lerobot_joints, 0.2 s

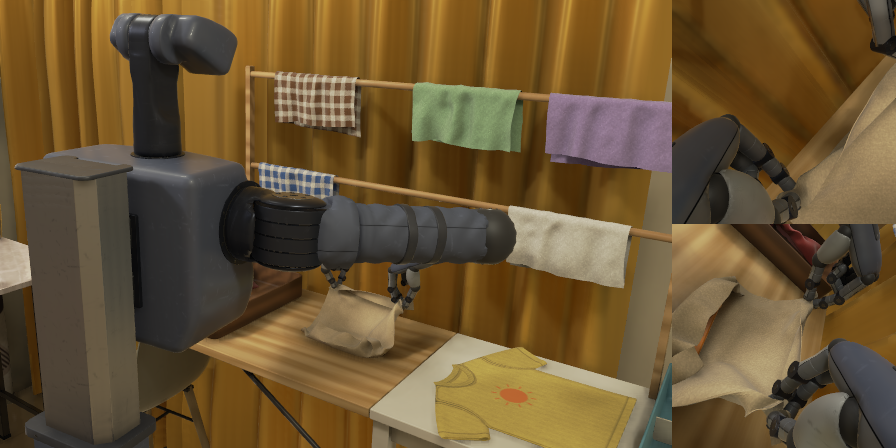R joints 84 47 -99 77 120 -50 -66, 601 -215 98, 10 -2 -99, 18 98 0, 0, tips 17 43 122, 24 58 126, 6 55 124, -10 43 56, -22 42 50. L joints 78 19 -96 86 40 -51 61, 626 -29 98, 13 -6 -99, -90 41 -14, 0, tips 15 -40 123, 17 -53 124, 7 -45 63, -10 -43 56, -22 -42 51. Torso joints 703. Base. Camera -715 -689 680, 86 43 -28, 46 -89 4
{"right_j1.pos": 83.6, "right_j2.pos": 46.8, "right_j3.pos": -99.4, "right_j4.pos": 77.1, "right_j5.pos": 120.0, "right_j6.pos": -49.8, "right_j7.pos": -65.6, "right_grip.pos": 0, "right_thumb_x.pos": 17.2, "right_thumb_y.pos": 43.0, "right_thumb_z.pos": 122.4, "right_index_x.pos": 24.4, "right_index_y.pos": 57.6, "right_index_z.pos": 125.6, "right_middle_x.pos": 5.6, "right_middle_y.pos": 55.3, "right_middle_z.pos": 124.3, "right_ring_x.pos": -10.0, "right_ring_y.pos": 43.4, "right_ring_z.pos": 55.7, "right_little_x.pos": -21.8, "right_little_y.pos": 41.8, "right_little_z.pos": 50.4, "left_j1.pos": 78.0, "left_j2.pos": 19.1, "left_j3.pos": -95.6, "left_j4.pos": 85.6, "left_j5.pos": 40.1, "left_j6.pos": -51.0, "left_j7.pos": 61.1, "left_grip.pos": 0, "left_thumb_x.pos": 14.8, "left_thumb_y.pos": -39.6, "left_thumb_z.pos": 122.8, "left_index_x.pos": 16.5, "left_index_y.pos": -53.4, "left_index_z.pos": 124.3, "left_middle_x.pos": 6.6, "left_middle_y.pos": -45.1, "left_middle_z.pos": 62.7, "left_ring_x.pos": -9.7, "left_ring_y.pos": -42.6, "left_ring_z.pos": 56.2, "left_little_x.pos": -21.9, "left_little_y.pos": -42.0, "left_little_z.pos": 51.2, "t1.pos": 702.7, "forward.pos": 0.0, "left.pos": 0.0, "turn_left.pos": 0.0}

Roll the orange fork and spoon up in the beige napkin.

{"right_j1.pos": 86.3, "right_j2.pos": 51.5, "right_j3.pos": -101.2, "right_j4.pos": 87.0, "right_j5.pos": 115.4, "right_j6.pos": -45.9, "right_j7.pos": -60.2, "right_grip.pos": 0, "right_thumb_x.pos": 17.4, "right_thumb_y.pos": 56.6, "right_thumb_z.pos": 116.8, "right_index_x.pos": 22.0, "right_index_y.pos": 46.9, "right_index_z.pos": 121.7, "right_middle_x.pos": 5.4, "right_middle_y.pos": 47.6, "right_middle_z.pos": 120.4, "right_ring_x.pos": -10.1, "right_ring_y.pos": 43.7, "right_ring_z.pos": 55.5, "right_little_x.pos": -21.3, "right_little_y.pos": 41.5, "right_little_z.pos": 50.6, "left_j1.pos": 79.5, "left_j2.pos": 21.7, "left_j3.pos": -96.3, "left_j4.pos": 92.9, "left_j5.pos": 37.5, "left_j6.pos": -54.1, "left_j7.pos": 65.6, "left_grip.pos": 0, "left_thumb_x.pos": 16.8, "left_thumb_y.pos": -49.6, "left_thumb_z.pos": 119.2, "left_index_x.pos": 18.2, "left_index_y.pos": -43.0, "left_index_z.pos": 120.0, "left_middle_x.pos": 6.6, "left_middle_y.pos": -45.1, "left_middle_z.pos": 63.2, "left_ring_x.pos": -9.8, "left_ring_y.pos": -42.7, "left_ring_z.pos": 56.0, "left_little_x.pos": -21.6, "left_little_y.pos": -42.0, "left_little_z.pos": 51.2, "t1.pos": 702.4, "forward.pos": 0.0, "left.pos": 0.0, "turn_left.pos": 0.0}
